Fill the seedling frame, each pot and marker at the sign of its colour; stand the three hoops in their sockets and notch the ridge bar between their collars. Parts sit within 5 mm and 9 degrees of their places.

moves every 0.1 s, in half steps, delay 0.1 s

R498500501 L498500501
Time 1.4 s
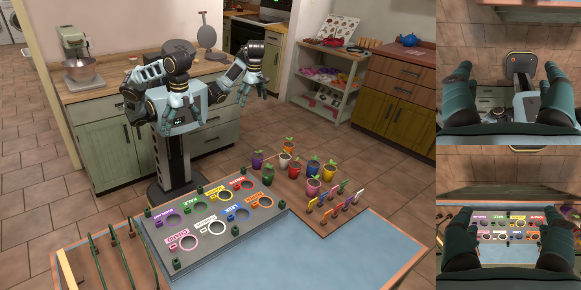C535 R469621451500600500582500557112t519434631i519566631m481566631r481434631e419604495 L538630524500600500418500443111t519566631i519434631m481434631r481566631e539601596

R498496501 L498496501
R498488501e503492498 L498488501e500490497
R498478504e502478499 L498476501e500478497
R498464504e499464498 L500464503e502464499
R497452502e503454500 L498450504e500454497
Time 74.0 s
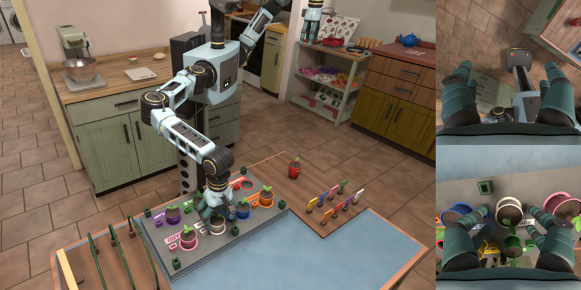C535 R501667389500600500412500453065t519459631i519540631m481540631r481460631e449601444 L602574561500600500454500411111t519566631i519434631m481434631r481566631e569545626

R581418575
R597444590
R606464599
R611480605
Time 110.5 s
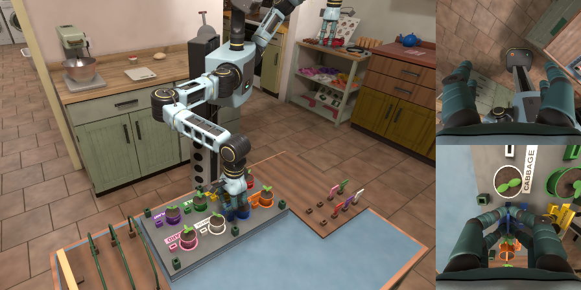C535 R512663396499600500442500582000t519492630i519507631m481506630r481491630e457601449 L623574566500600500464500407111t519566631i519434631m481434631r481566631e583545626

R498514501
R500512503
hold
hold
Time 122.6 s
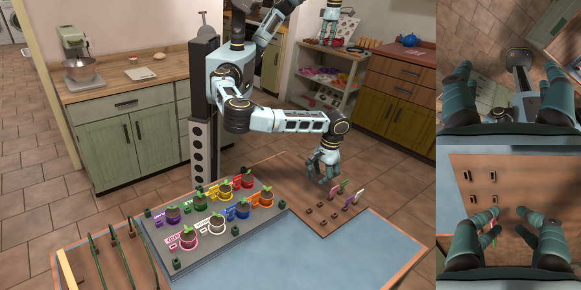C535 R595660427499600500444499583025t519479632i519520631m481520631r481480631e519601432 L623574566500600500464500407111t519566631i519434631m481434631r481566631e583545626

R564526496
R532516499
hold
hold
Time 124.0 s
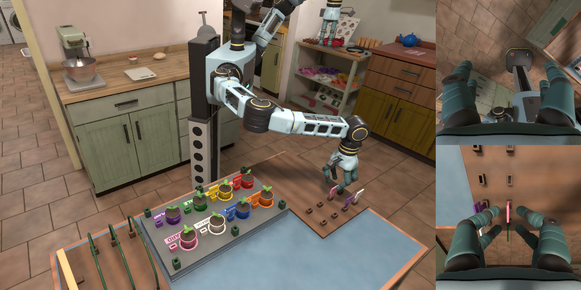C535 R608664426500600500444501583025t519479632i519520631m481520631r481480631e532602436 L623574566500600500464500407111t519566631i519434631m481434631r481566631e583545626

R498540501t500506499i500496500m500495499r500504500
R498540504t500506499i500496500m500495499r500504500
R498532504t500506500i500496500m500495500r500504500
R496520505i500496500r500504500
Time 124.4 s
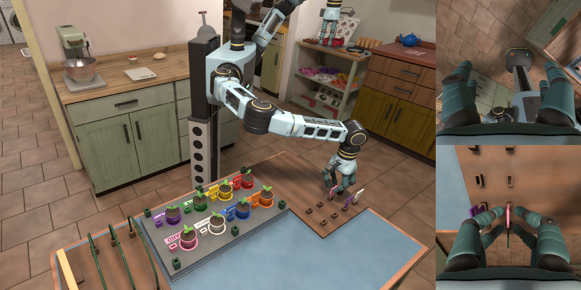C535 R608670426500600500445500583012t519488631i519516631m481514631r481485631e533605436 L623574566500600500464500407111t519566631i519434631m481434631r481566631e583545626

Rt500504500i500496500m500496500r500504500
R497504502t500505500i500496500m500495500r500504500
Rt500505500i500496500m500495500r500504500
Ri500496500m500496500r500504500
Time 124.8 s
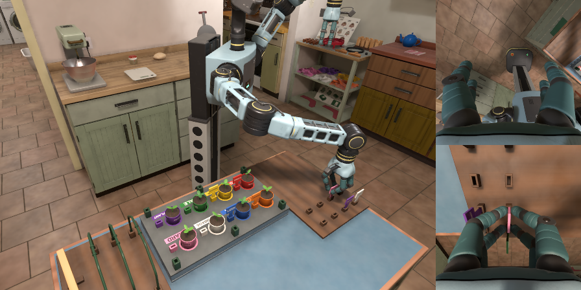C535 R608672427500600500445500583002t519493631i519511631m481509631r481489631e532605436 L623574566500600500464500407111t519566631i519434631m481434631r481566631e583545626

Rt500501500i500499500m500499500r500501500
Rt500505497i500493497m500494497r500506497
R500496503t500509495i500487494m500488494r500512494
R497472502t500511494i500483492m500484492r500516492
R490442500r500515493
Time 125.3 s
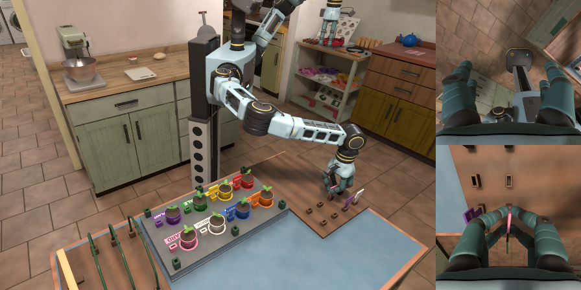C535 R608672427500600500445500583000t519495631i519510631m481507631r481491630e533605436 L623574566500600500464500407111t519566631i519434631m481434631r481566631e583545626

R461420486r500514493
R426414469
R394426456
R373440446
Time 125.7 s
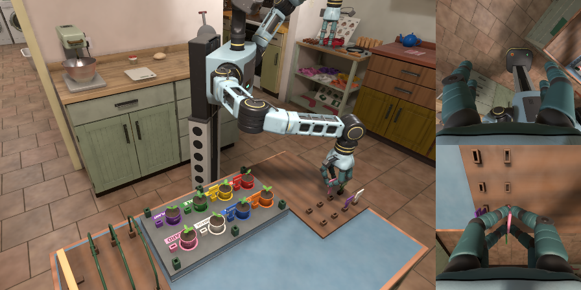C535 R600659423501600499445501583000t519495631i519510631m481507631r481492630e523601433 L623574566500600500464500407111t519566631i519434631m481434631r481566631e583545626

R363456444
R359466441
R356474441
R356476441
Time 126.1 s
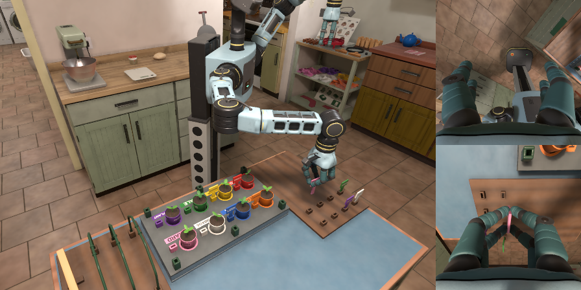C535 R581654415501600499445501583000t519495631i519510631m481507631r481492630e508600430 L623574566500600500464500407111t519566631i519434631m481434631r481566631e583545626

R353478441501500502500
R353480441
R353482441
R355482442
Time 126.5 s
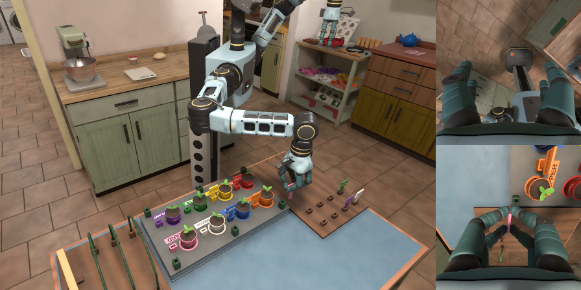C535 R556650404501600500445501583000t519495631i519510631m481507631r481492630e485601433 L623574566500600500464500407111t519566631i519434631m481434631r481566631e583545626

R356482441e413510533
R356482441e421514535 Le501504494
R356482441e431514538
R356482441e440510533
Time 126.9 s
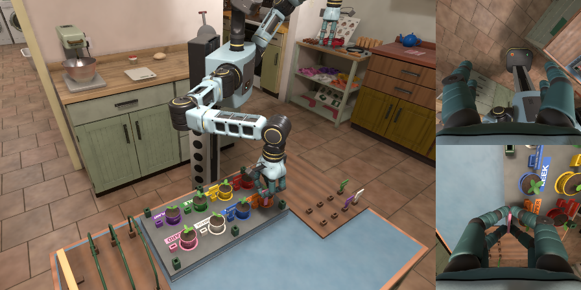C535 R537648396501600500445501583000t519495631i519510631m481507631r481492630e474602437 L623574566500600500464500407111t519566631i519434631m481434631r481566631e583546626

R355482442e447508533
R355484442e455506530
R355482442e464506526
R356482441
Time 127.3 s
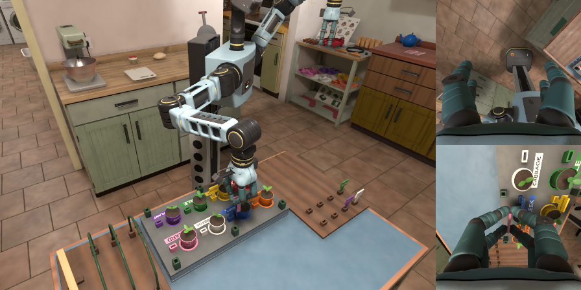C535 R512645385501600500445500583000t519495631i519510631m481507631r481492630e463604443 L623574566500600500464500407111t519566631i519434631m481434631r481566631e583545626

R356482441
R356484441
R356490441
R359502441
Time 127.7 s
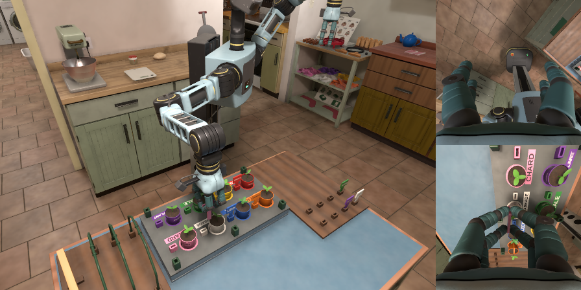C535 R492643377501600500445500583000t519495631i519510631m481507631r481492630e461603445 L623574566500600500464500407111t519566631i519434631m481434631r481566631e583545626

R371530448
R388560455e518506487
R421578469e515514489
R452578481t500509496i500483491m500485492
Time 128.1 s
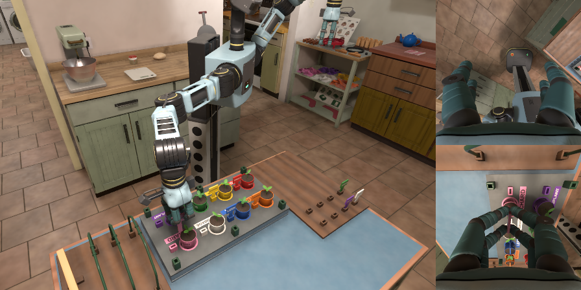C535 R473648369501600501445500583000t519495631i519510631m481507631r481492630e463602444 L623574566500600500464500407111t519566631i519434631m481434631r481566631e583545626

R477556492
hold
hold
hold
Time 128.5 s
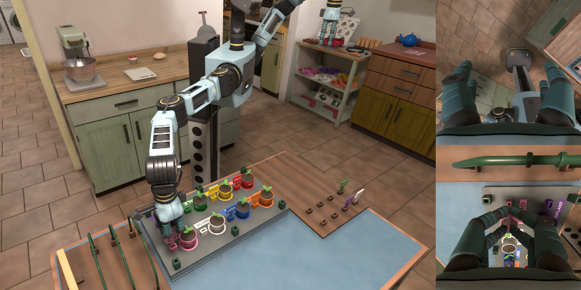C535 R468657367500600500445500583000t519495631i519510631m481507630r481492630e464604443 L623574566500600500464500407111t519566631i519434631m481434631r481566631e583545626

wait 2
R500500503500496500500
R500504503500488500500
R500508503500486500500
R500512503
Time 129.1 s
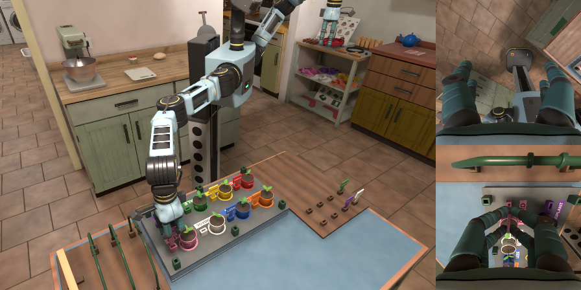C535 R468658367500600500442500582000t519495631i519510631m481507630r481492630e464604443 L623574566500600500464500407111t519566631i519434631m481434631r481566631e583545626

R500514503500494500500
R500514503
R500514503
R500512503
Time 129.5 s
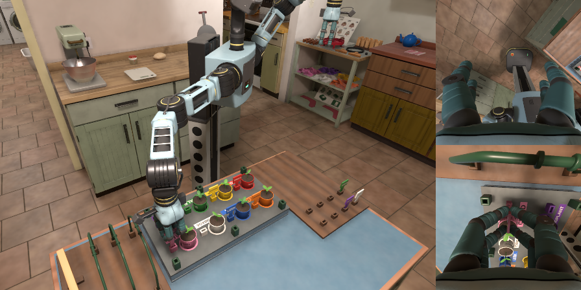C535 R469660367500600500439500580000t519495631i519510631m481507630r481492630e464605443 L623574566500600500464500407111t519566631i519434631m481434631r481566631e583545626

R500514503
R498514504
R498514504
R500514503
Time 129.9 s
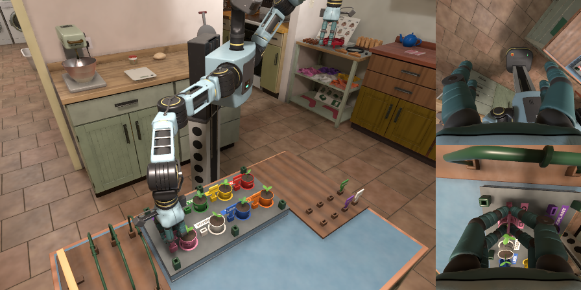C535 R469662367500600500439500580000t519495631i519510631m481507630r481492630e464605443 L623574566500600500464500407111t519566631i519434631m481434631r481566631e583545626

R500512503
R500512503
hold
R498504501
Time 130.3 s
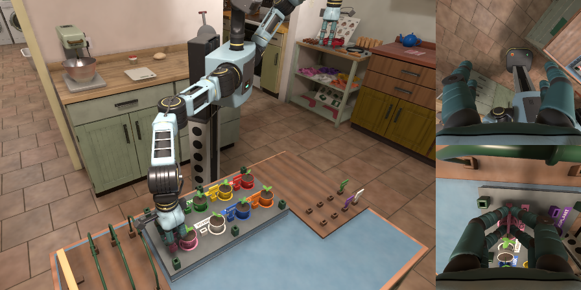C535 R469665367500600500439500580000t519495631i519510631m481507630r481492630e464606443 L623574566500600500464500407111t519566631i519434631m481434631r481566631e583545626

hold
hold
hold
Rt500508497i500487494m500488494r500511495
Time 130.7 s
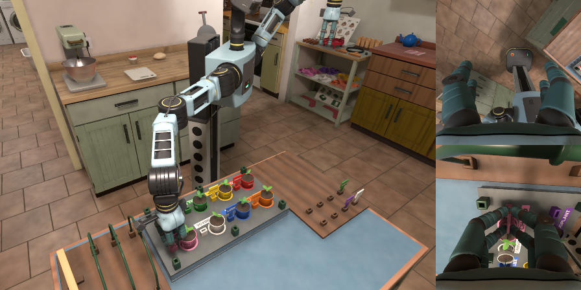C535 R469666367500600500439500580000t519495631i519510631m481507630r481492630e464606443 L623574566500600500464500407111t519566631i519434631m481434631r481566631e583545626

R500496503t500503499i500495498m500495498r500504498
Rt500499500i500501500m500501500r500499500
R500494503t500497500i500503500m500503500r500497500
R498490504t500495500i500504500m500505500r500496500
R500484503t500485500i500512500m500513500r500488500
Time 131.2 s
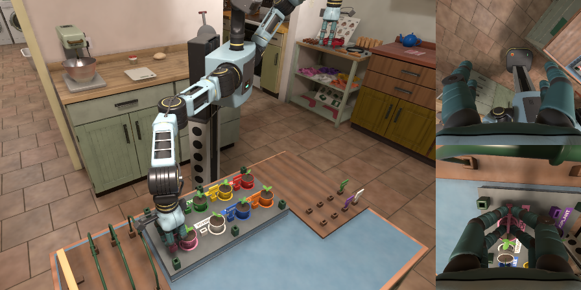C535 R469665367500600500439500580004t519492631i519512631m481509631r481489631e464606443 L623574566500600500464500407111t519566631i519434631m481434631r481566631e583545626

R501466504t500488500i500509500m500511500r500490500
R510450507i500505500r500494500
R542446517m500503500e490494507
R580450529e489500508
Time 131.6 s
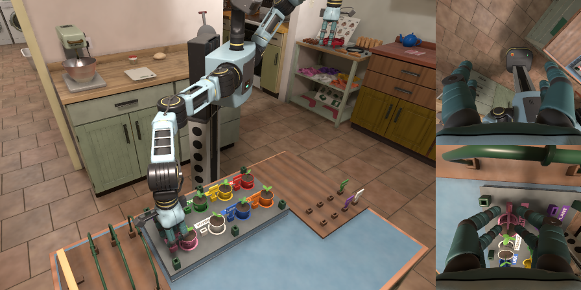C535 R469661367500600500439500579024t519480631i519521631m481519631r481480631e463605444 L623574566500600500464500407111t519566631i519434631m481434631r481566631e583545626

R611464538e492506506
R630476544500502500500
R637488546
R640496547
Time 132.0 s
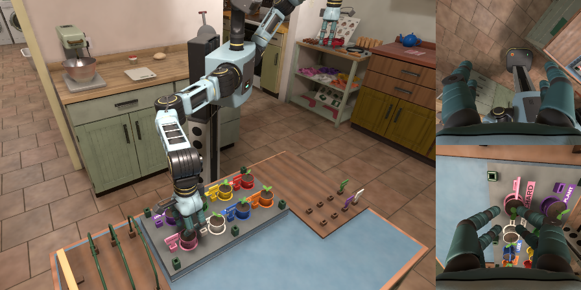C535 R486655372500600499440500580025t519480631i519521631m481520631r481480631e462605445 L623574566500600500464500407111t519566631i519434631m481434631r481566631e583545626

R641500549502502499500
R641504549
R641504549500502497500
R641506549
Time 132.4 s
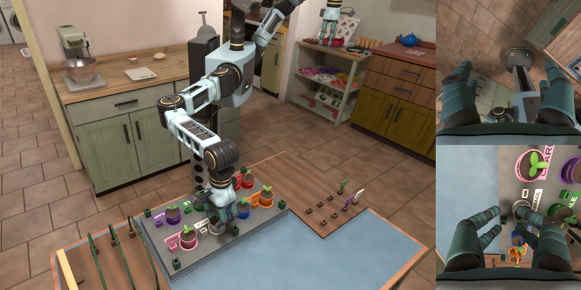C535 R505655378499600500440500580025t519480631i519521631m481520631r481480631e464604443 L623574566500600500464500407111t519566631i519434631m481434631r481566631e583545626

R642506550500502497500
R641506549
R641504549502502499500
R641504549
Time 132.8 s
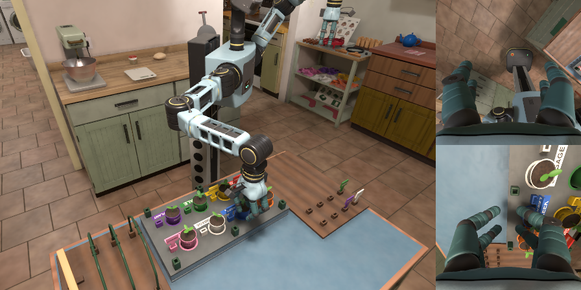C535 R530656386500600499441500581025t519480631i519521631m481520631r481480631e475602437 L623574566500600500464500407111t519566631i519434631m481434631r481566631e583545626

R641504549
R640504547499502498500
R638504548
R638504548e605490481 Le500500497
